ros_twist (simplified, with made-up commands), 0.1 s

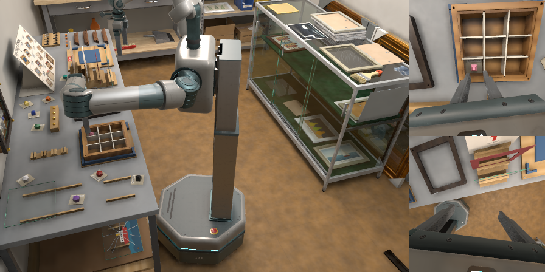R 481 -362 254, 0 0 -100, 0 -100 0, 128. L 561 156 77, 0 0 -100, -45 89 0, 37. Base. Camera -65 1553 1190, 3 -78 -63, -100 -5 2

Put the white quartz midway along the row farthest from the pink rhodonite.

right_twist: {linear: {x: 0.000, y: 0.000, z: 0.000}, angular: {x: 0.00, y: 0.00, z: 0.00}}
right_gripper: {position: 0.128}
left_twist: {linear: {x: 0.133, y: 0.202, z: 0.001}, angular: {x: -0.01, y: -0.02, z: 1.44}}
left_gripper: {position: 0.038}
cmd_vel: {linear: {x: 0.000, y: 0.000}, angular: {z: 0.00}}
